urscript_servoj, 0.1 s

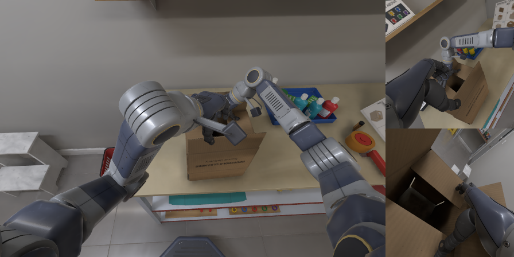R joints 23 59 -59 54 83 -81 -80, 567 -94 247, 7 1 -100, -13 99 0, 96, tips 15 -36 106, 21 130 107, 4 129 108, -12 130 105, -30 125 84. L joints -12 45 -31 125 17 -113 36, 375 -58 468, 9 -25 -96, -88 43 -19, 61, tips 15 -9 124, 21 -85 126, 4 -85 125, -12 -86 122, -27 -84 111. Torso joints 822. Base. Head 1 53. Camera 107 0 825, 60 1 -80, 1 -100 0
servoj([0.4073, 1.0257, -1.0356, 0.9384, 1.4447, -1.4093, -1.4041]) # right
rq_move(0) # right
set_thumb([0.015, -0.036, 0.106]) # right
set_index([0.021, 0.130, 0.107]) # right
set_middle([0.004, 0.129, 0.108]) # right
set_ring([-0.012, 0.130, 0.105]) # right
set_little([-0.030, 0.125, 0.084]) # right
servoj([-0.2137, 0.7932, -0.5497, 2.1753, 0.2900, -1.9716, 0.6314]) # left
rq_move(92) # left
set_thumb([0.015, -0.009, 0.124]) # left
set_index([0.021, -0.085, 0.126]) # left
set_middle([0.004, -0.085, 0.125]) # left
set_ring([-0.012, -0.086, 0.122]) # left
set_little([-0.027, -0.084, 0.111]) # left
set_torso([0.822])
set_base([0.000, 0.000, 0.0000])
set_head([0.0104, 0.9305])

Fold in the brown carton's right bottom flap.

servoj([0.4077, 1.0231, -1.0350, 0.9301, 1.4448, -1.4090, -1.4065]) # right
set_thumb([0.017, -0.036, 0.106]) # right
set_middle([0.005, 0.126, 0.110]) # right
set_ring([-0.013, 0.131, 0.105]) # right
set_little([-0.031, 0.126, 0.083]) # right
servoj([-0.1463, 0.8671, -0.8189, 2.1542, 0.2519, -2.0143, 0.9479]) # left
set_index([0.021, -0.086, 0.126]) # left
set_little([-0.028, -0.087, 0.109]) # left
set_torso([0.821])
set_base([0.000, 0.000, -0.0003])
